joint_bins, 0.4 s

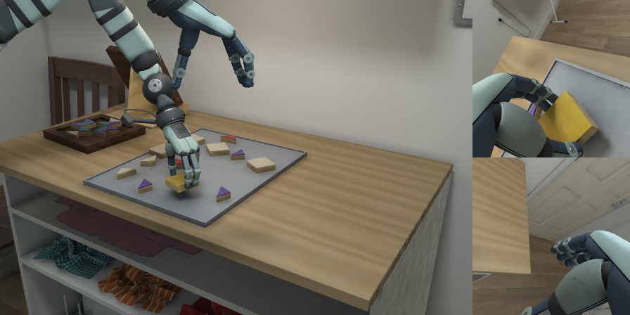R joints 158 46 55 109 72 -16 -31, 480 -252 337, 0 0 -100, 100 0 0, 81, tips 13 -10 103, 18 89 104, 3 90 105, -11 90 102. L joints 128 -8 -2 104 -37 -2 -51, 485 49 52, 0 0 -100, -40 92 1, 50, tips 13 -9 105, 20 -71 106, 5 -71 105, -8 -34 51. Torso joints 685. Base. Camera 318 -913 499, 27 88 -38, 96 -29 0

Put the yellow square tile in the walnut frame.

128 128 128 128 128 128 128 255 128 128 128 128 128 128 128 128 128 128 128 128 145 155 98 162 112 123 92 111 128 128 128 128 128 128 128 128 128 128 128 127 128 128 128 128
